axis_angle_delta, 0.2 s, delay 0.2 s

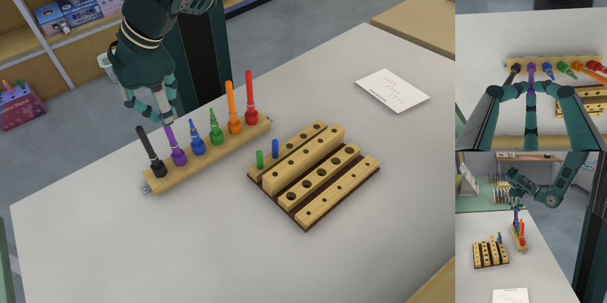R 315 -300 170, 0 -1 -100, 58 81 0, 9, tips 0 -13 152, 11 7 152, -11 6 152. Camera 746 -411 546, -56 31 -77, 59 80 -11

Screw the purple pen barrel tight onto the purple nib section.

position: 0.0 0.0 0.1; rotation: 0.04 0.00 -1.00 7.8; gripper: 1.3; thumb: 0.0 -0.2 0.0; index: 0.1 0.1 0.0; middle: -0.1 0.1 0.0
